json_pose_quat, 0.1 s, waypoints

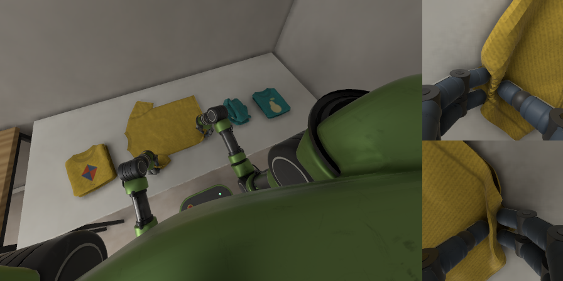R 476 -147 18, 0 0 -100, -70 -72 0, 6, tips 0 -12 146, 12 12 146, -12 11 147. L 384 169 18, 0 0 -100, 93 -36 0, 8, tips 0 13 145, 12 -11 147, -12 -13 146. Base. Camera 88 -24 764, 40 -17 -90, -39 -92 0
{"right": {"position": [0.476, -0.147, 0.018], "rotation": [0.000, -0.926, 0.377, 0.000], "gripper": 0.006, "thumb": [0.000, -0.012, 0.146], "index": [0.012, 0.012, 0.146], "middle": [-0.012, 0.011, 0.147]}, "left": {"position": [0.384, 0.169, 0.018], "rotation": [0.001, 0.826, 0.564, -0.001], "gripper": 0.008, "thumb": [0.000, 0.013, 0.145], "index": [0.012, -0.011, 0.147], "middle": [-0.012, -0.013, 0.146]}, "base": [0.000, 0.000, 0.000]}

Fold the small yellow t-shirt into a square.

{"right": {"position": [0.476, -0.147, 0.017], "rotation": [-0.002, -0.925, 0.380, -0.002], "gripper": 0.000, "thumb": [0.000, -0.005, 0.146], "index": [0.012, 0.007, 0.147], "middle": [-0.012, 0.003, 0.147]}, "left": {"position": [0.385, 0.169, 0.016], "gripper": 0.000, "thumb": [0.000, 0.008, 0.145], "index": [0.012, -0.005, 0.147], "middle": [-0.012, -0.008, 0.146]}}
